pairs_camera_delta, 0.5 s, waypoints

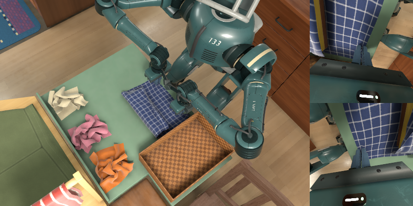R 10 -100 1368, -4 42 91, -80 53 -28, 5. L 114 35 1311, -4 41 91, 79 -54 28, 6. Base. Camera 1212, 4 -42 -91

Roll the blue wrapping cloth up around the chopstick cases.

R: position x=-4 y=+2 z=+1 grip=-5 | L: position x=-3 y=+3 z=+2 rotation rx=+0.1 ry=+0.1 rz=+0.0 grip=+1
